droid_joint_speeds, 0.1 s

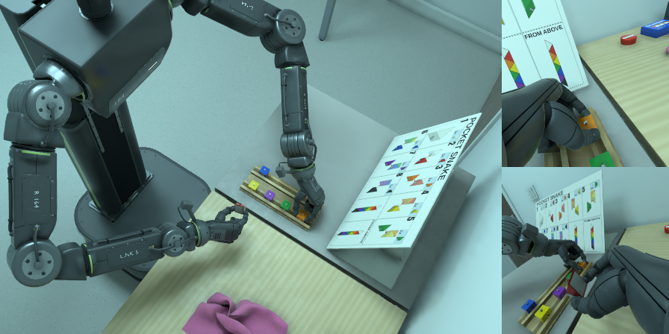R joints 38 52 -78 106 3 -1 116, 449 -47 91, -9 87 -49, 99 15 7, 10, tips 12 23 104, 13 54 106, 5 38 53, -9 36 47, -18 35 43. L joints 57 34 -89 83 34 -30 84, 580 61 30, 0 -48 -88, -100 0 0, 9, tips 13 -24 104, 13 -55 105, 6 -37 60, -8 -34 53, -18 -33 48. Torso joints 777. Base. Camera 700 -488 1292, -22 41 -88, 83 55 5

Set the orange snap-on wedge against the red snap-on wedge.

[0.00, 0.00, 0.00, 0.00, 0.00, 0.00, 0.00, 1.00, 0.000, 0.000, 0.000, 0.000, 0.000, 0.000, 0.000, 0.000, 0.000, 0.000, 0.000, 0.000, 0.000, 0.000, 0.000, 0.00, 0.00, 0.00, 0.00, 0.00, 0.00, 0.00, 1.00, 0.000, 0.000, 0.000, 0.000, 0.000, 0.000, 0.000, 0.000, 0.000, 0.001, 0.001, -0.013, -0.002, -0.001, -0.016, 0.000, 0.000, 0.000, 0.00]
